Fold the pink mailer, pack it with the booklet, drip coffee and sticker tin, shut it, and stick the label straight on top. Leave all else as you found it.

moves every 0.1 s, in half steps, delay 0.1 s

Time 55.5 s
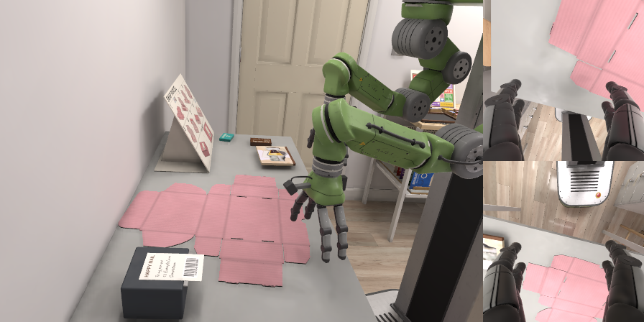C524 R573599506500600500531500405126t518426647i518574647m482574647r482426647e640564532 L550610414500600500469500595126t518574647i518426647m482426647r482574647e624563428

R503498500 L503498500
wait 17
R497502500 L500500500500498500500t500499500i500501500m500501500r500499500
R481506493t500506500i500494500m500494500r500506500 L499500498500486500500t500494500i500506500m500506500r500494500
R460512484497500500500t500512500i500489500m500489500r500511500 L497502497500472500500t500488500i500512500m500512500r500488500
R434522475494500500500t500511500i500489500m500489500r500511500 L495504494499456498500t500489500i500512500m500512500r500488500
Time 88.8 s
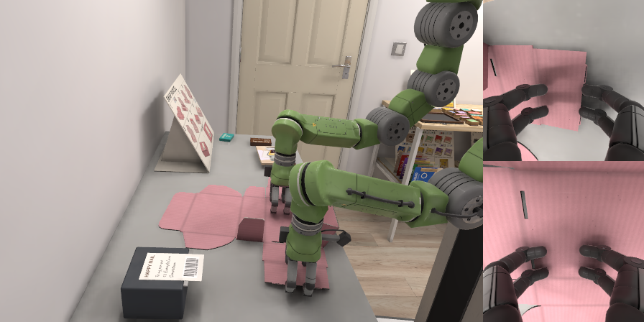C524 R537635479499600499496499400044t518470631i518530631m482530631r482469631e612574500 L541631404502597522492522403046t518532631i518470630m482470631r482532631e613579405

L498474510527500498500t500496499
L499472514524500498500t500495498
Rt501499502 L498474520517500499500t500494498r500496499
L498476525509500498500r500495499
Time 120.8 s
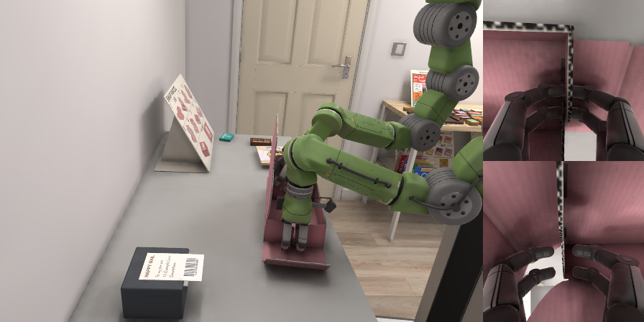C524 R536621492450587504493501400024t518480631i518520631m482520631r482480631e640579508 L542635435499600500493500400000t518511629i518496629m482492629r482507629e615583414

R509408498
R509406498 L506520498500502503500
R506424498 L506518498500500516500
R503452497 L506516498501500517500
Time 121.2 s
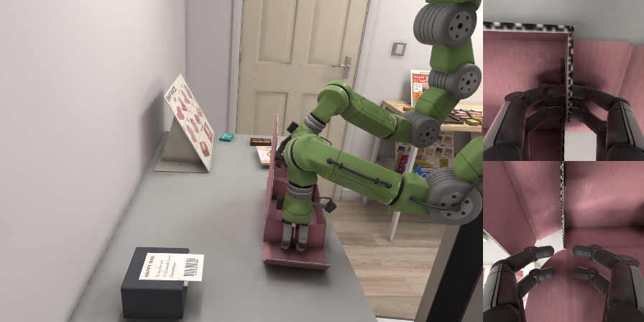C524 R537603492450586504493500400024t518480631i518520631m482520631r482480631e638576508 L541635435496600500493500400000t518511628i518496628m482493629r482507629e619584413

R502478499
hold
hold
hold
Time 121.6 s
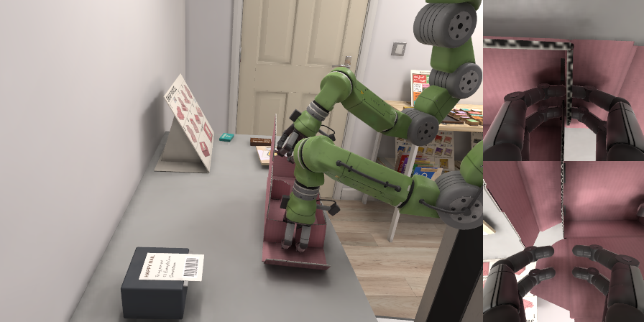C524 R538598492450587504493500400024t518480631i518520631m482520631r482480631e637575507 L541635435490599501493500400000t518511628i518496628m482493630r482507630e621584413

R499500498t500498502i500502502m500502502r500498502
Rt500487511i500513511m500513511r500487511
Rt500468517i500533517m500533517r500468517
Rt500457513i500541514m500541514r500459514
Rt500465505i500536505m500536505r500464505
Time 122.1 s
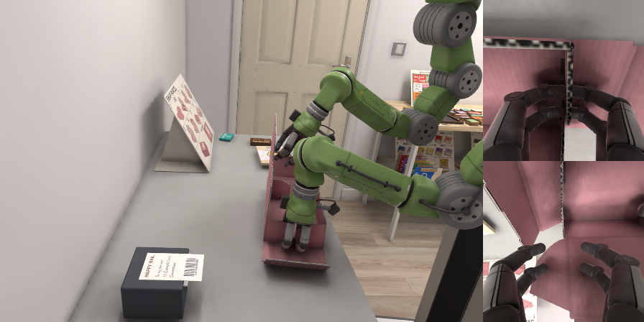C524 R538598492450587504493500400084t518450648i518550648m482550648r482451648e637575507 L541635435490599501493500400000t518511628i518496628m482493630r482507630e621584413

Rt500477499i500524499m500524499r500476499
Rt500489498r500487498
hold
hold
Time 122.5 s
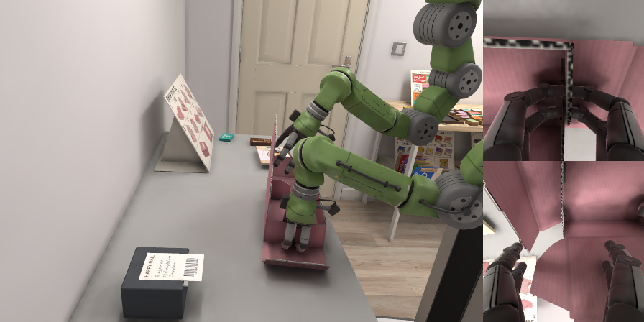C524 R538598492450587504493500400126t518427647i518574647m482573647r482426647e637575507 L541635435490599501493500400000t518511628i518496628m482493630r482507630e621584413

R500500503499500498500t500510500i500495500m500495500r500506500
R501500504497500497500t500514500i500489500m500489500r500512500
R502498509498500494500i500489500m500489500r500511500
R503498513495498491500t500507499i500490499m500490499r500511499
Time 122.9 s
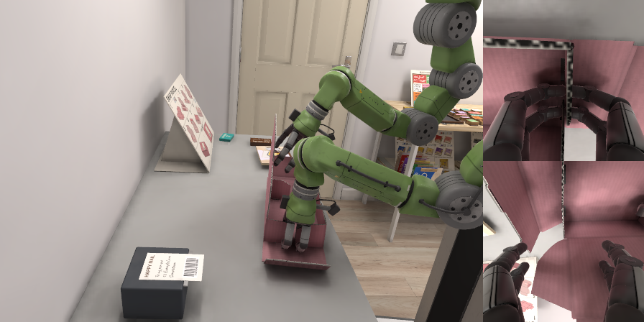C524 R538598493452588503493499400108t518439647i518564647m482564647r482437647e636574507 L541635435490599501493500400000t518511628i518496628m482493630r482507630e621584413

R504498517492498488500t500505500i500490500m500490500r500511500
R504498520493498485500t500504500i500490500m500489500r500511500
R505496525494498484500t500505500i500489500m500489500r500512500
R506494526492498481500t500506500i500489500m500489500r500512500
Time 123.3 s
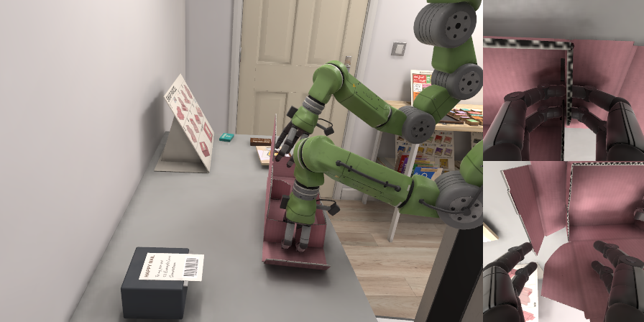C524 R540598497461592497494494400090t518445647i518552647m482551647r482450647e633573507 L541635435490599501493500400000t518511628i518496628m482493630r482507630e621584413

R508496528490498479500t500507500i500489500m500489500r500512500
R508496528490498482500t500508500i500489500m500489500r500512500
R508496528490498482500t500508500i500488500m500488500r500505500
R508496528490498479500t500508500i500495500m500495500r500505500
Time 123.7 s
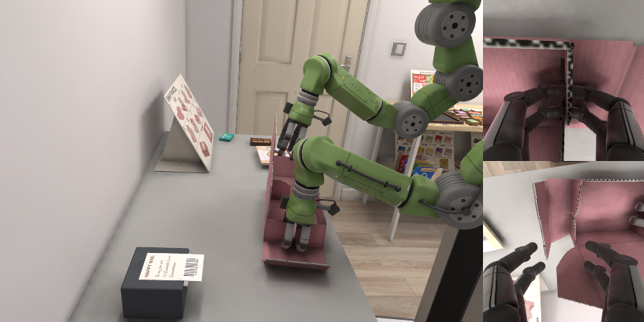C524 R542597503474596488495487401068t518455647i518538647m482538647r482463647e628569508 L541635435490599501493500400000t518511628i518496628m482493630r482507630e621584413

R506496529490498479500t500508500i500495500m500495500r500504500
R508494528490498482500t500506500i500499500m500499500r500501500
R508496528490498482500t500506499i500487497m500487497r500511498
R506500529489498483500t500502500i500498500m500499500r500502500
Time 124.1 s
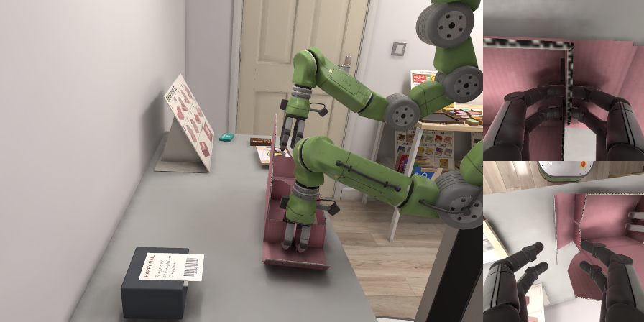C524 R544596509488597480494479402053t518463646i518533647m482532646r482467646e622563510 L541635435490599501493500400000t518511628i518496628m482493630r482507630e621584413

R506502532488498486500t500503500i500496500m500496500r500504500
R505504530489498491500t500503501i500505501m500505501r500497501e488474513 Le509504498
R505508530488498492500i500503500e492478512
R505510530488500495500t500501500m500503500e492486515 Le509500498
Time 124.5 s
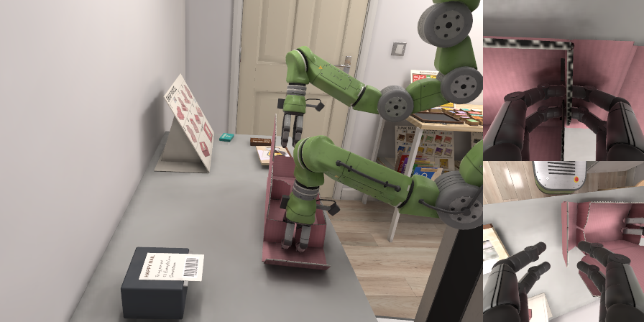C524 R546597516497596471493471405049t518467647i518532647m482532647r482468647e619558513 L541635435490599501493500400000t518511628i518496628m482493630r482507630e621584413

R502510530487500498500e493496514
R501510526489500499500r500499500e495502512
R501510520490500501500e496502511
R500508516493500501500e499502508
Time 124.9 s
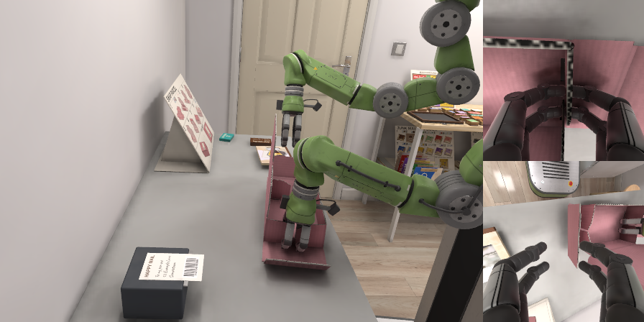C524 R547599521497592462493462408050t518467647i518533646m482533647r482467647e617558516 L541635435490599501493500400000t518511628i518496628m482493630r482507630e621584413

R500506513496500501500e498502507
R501508507497500500500e498504504
R501530502e503512500
R500554497500500500500e506528498 Le509504498
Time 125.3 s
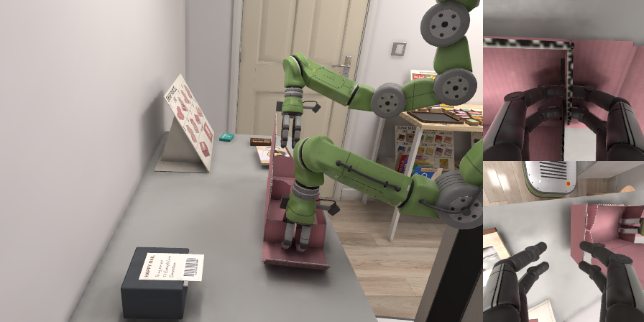C524 R547602523497591460493459409050t518467647i518533646m482533647r482467647e617559517 L541635435490599501493500400000t518511628i518496628m482493630r482507630e621585413

R499564490
R497556479
R498530454496500501500
R497500434493500501500
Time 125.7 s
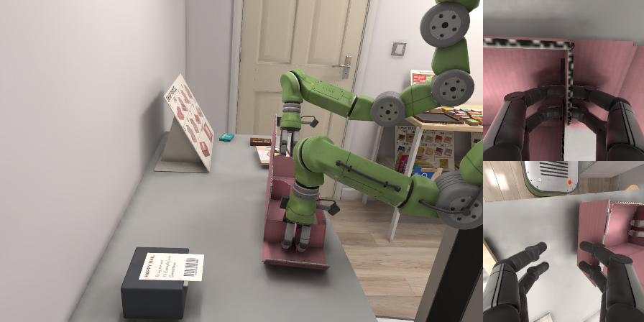C524 R546613518497591458493458410050t518467647i518533646m482533647r482467647e619566516 L541635435490599501493500400000t518511628i518496628m482493630r482507630e621584413

R497490434493500501500
R497494444491500502500
R497500453491502502500
R497508460493502501500
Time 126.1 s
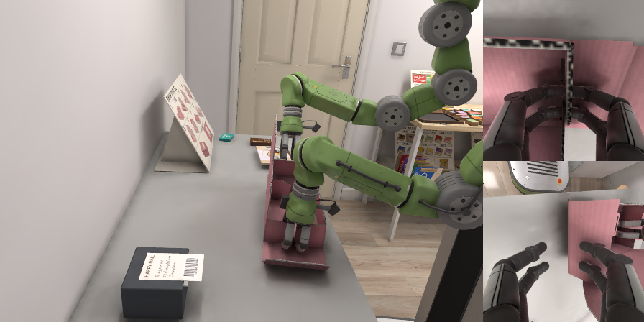C524 R545612506496588453493453412050t518467647i518533646m482533646r482467647e620568513 L541635435490599501493500400000t518511628i518496628m482493630r482507630e620584413

R497512463494500500500
R498516467
R498514467
R498512467503500500500
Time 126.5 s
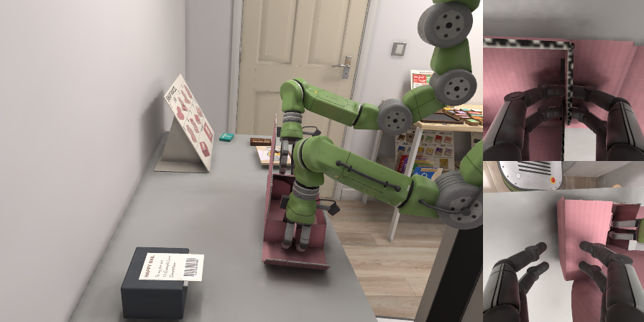C524 R545614498496587451493451413050t518467647i518533646m482533646r482467647e621570512 L541635435490599501493500400000t518511628i518496628m482493630r482507630e620584413

R498508467508500501500
R499506464513500500500t500502500i500498500m500499500r500501500
R496502461515500503500t500504499i500495499m500495499r500506499
R493502458516500507500t500508498i500488498m500488498r500513497
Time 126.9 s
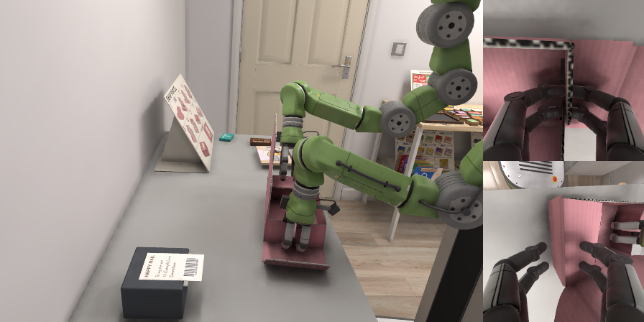C524 R544616491496591458493458409047t518469646i518532646m482532646r482469647e622571509 L541635435490599501493500400000t518511628i518496628m482493630r482507630e621584413

R491506471520500512500t500515497i500479495m500479495r500522494
R488510486524502516500t500514497i500480495m500480495r500520494
R489512493528502518500t500506499i500491498m500493498r500511497
R490514495531504518500t500501500i500501501m500505502r500504499
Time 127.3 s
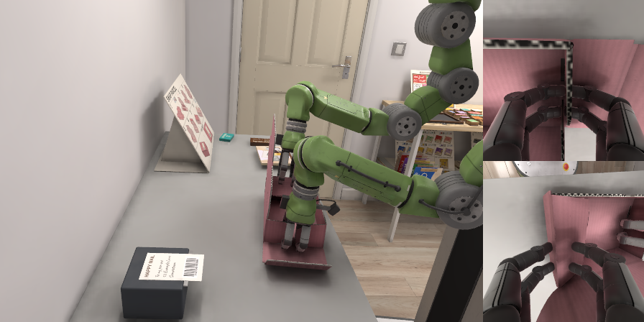C524 R542618488486596476496475403023t518479644i518518643m482513642r482479644e626572507 L541635435490599501493500400000t518511628i518496628m482493630r482507630e621584413

R490518495530504519500t500498501i500504502
R493522498527504522500t500499501m500505502
R496520501521504527500i500498500m500501500r500502500
R498518504516504531500t500506499i500491498m500495499r500507499
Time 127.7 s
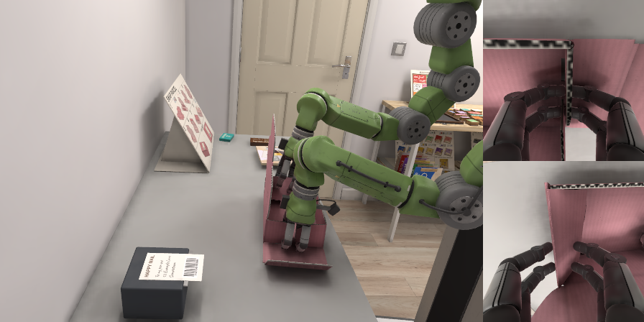C524 R540621488470595495495493400030t518477645i518523645m482519644r482480644e633575507 L541635435490599501493501400000t518511628i518496628m482493630r482507630e621584413

R502514506514506538500m500494499r500507499
R504512507512504545500t500505499i500492498r500507499
R503510510511502546500t500504499i500491498m500495499r500508498
R503510513509500548500t500504499i500490498m500495499r500508498
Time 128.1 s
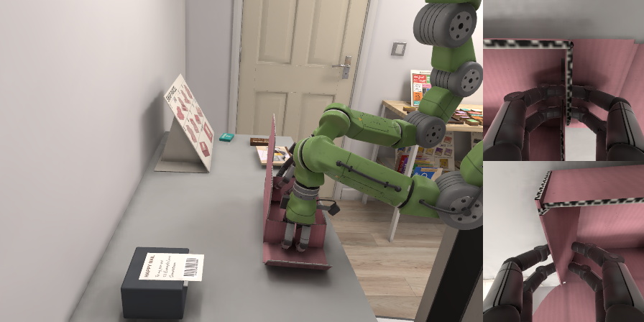C524 R540622490443582505492501400020t518483644i518520644m482514643r482485644e648578511 L541635435489599501493501400000t518511628i518496628m482493630r482507630e621584413

R505510512504500551500t500504499i500488498m500495499r500508498
R506510510499500551500t500504499i500487497m500494498r500508497
R505508509499500533500t500504499i500485496m500493497r500508497
R501508507i500484495m500492496r500509496
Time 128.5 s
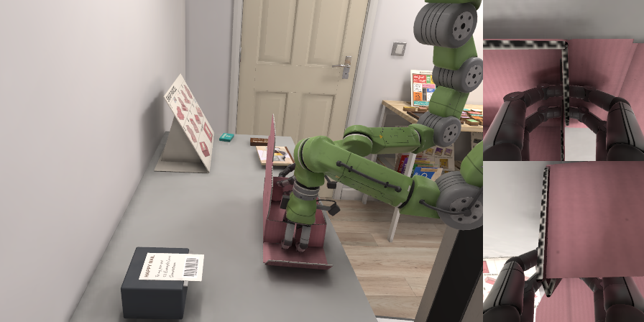C524 R541622490421560505492499400017t518487643i518520644m482512643r482488644e661578518 L541635435489599501493501400000t518511628i518495628m482493630r482507630e620584413

Rt500504498i500482494m500491496r500510495
R498506507501500502500t500505498i500481494m500490496r500511495
Rt500506498i500481494m500490496r500512495
hold
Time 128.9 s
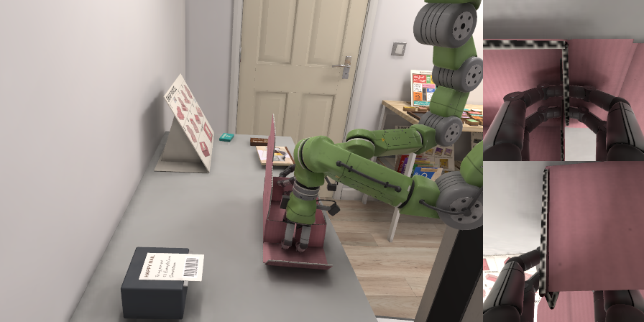C524 R541622490420559505493498400016t518487643i518519644m482511643r482489643e661578518 L541635435489599501493501400000t518511628i518495628m482493630r482507630e621584413

R498506507t500505498i500483495m500491496r500510495
R493508504503498500500t500504498
R486510502503494500500m500492496r500509496
Rm500493497
R491512502i500485496
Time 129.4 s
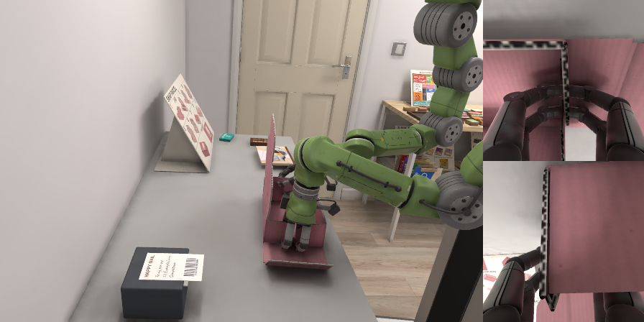C524 R540622490419559503495498400016t518487643i518518644m482510643r482488644e661578517 L541635435489599501493501400000t518511628i518495628m482493630r482507630e620584413

hold
R494512502502500499500m500494498
hold
hold
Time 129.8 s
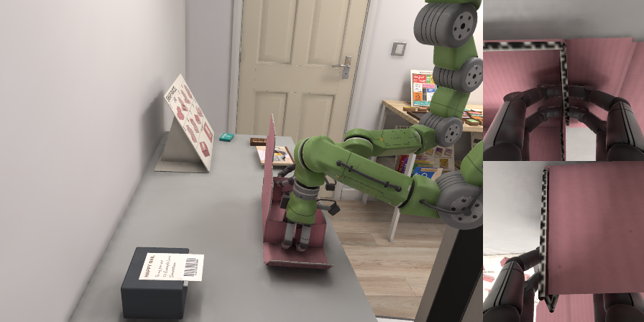C524 R540622490420559503496498400015t518486643i518518644m482510643r482488644e661578517 L541635435489599501493501400000t518511628i518495628m482493630r482508631e620584413

hold
Rt500502499i500493498m500497499r500505498
Rt500501500i500499500m500500499r500501500
Rt500499500i500501500m500501500r500499500
Rt500496503i500500502m500503503r500499502
R495508504t501504499i500488497m500492498r500510497
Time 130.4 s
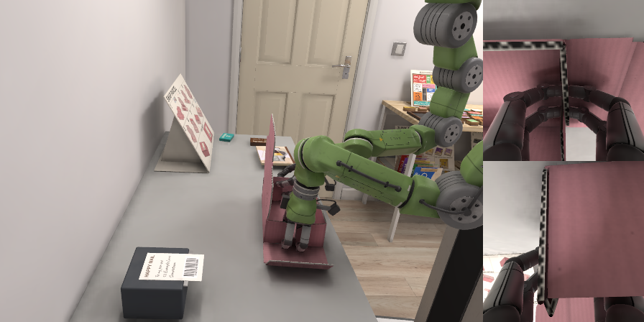C524 R539623490419559503496499400021t518484644i518521645m482512644r482486644e660578517 L541635435489599501493501400000t518511628i518495628m482493630r482507630e621584413

R497502503t501513495i500477492m500481492r500521491
Rt500516493i500473489m500477488r500524488
Rt500513494
Rt500510496i500480492m500482491r500519491
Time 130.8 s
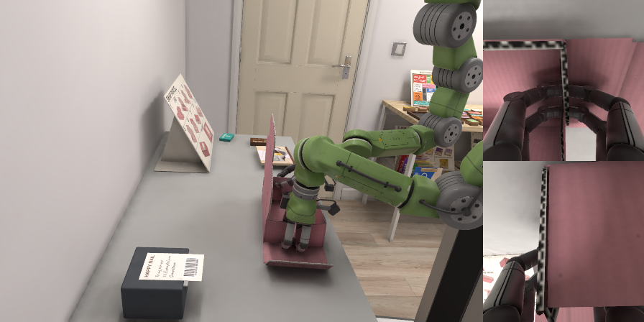C524 R539623490420559503496499400014t518487644i518517645m482510644r482488644e660578517 L541635435489599501493501400000t518511628i518495628m482493630r482507630e621585413

Rt500511495i500478491m500480490r500521490
Rt500512495i500477490m500479489r500522489
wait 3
R498502501
R498504501
hold
hold
R498508501
R498514501
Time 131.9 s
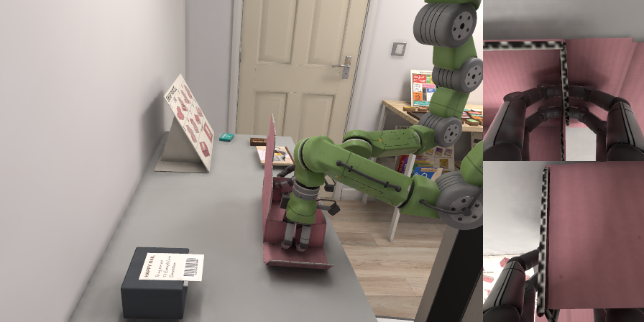C524 R539623490420559503496499400014t518487644i518517645m482510644r482488644e660578517 L541635435489599501493501400000t518511628i518495628m482493630r482507630e621584413

R498518501
R500522503
R498526504
R498528504
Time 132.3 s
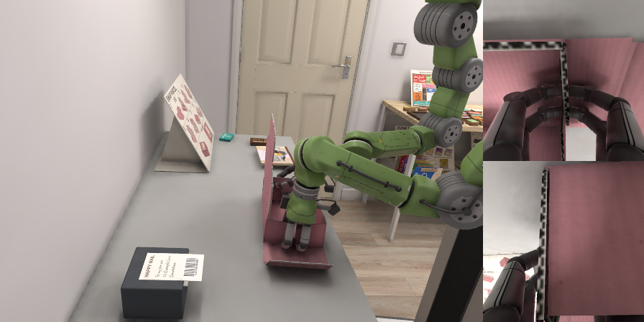C524 R539623490419558503496499400013t518488644i518517644m482510644r482488644e660578517 L541635435489599501493501400000t518511628i518495628m482493630r482507631e620584413

R498530504
R498532504
hold
hold
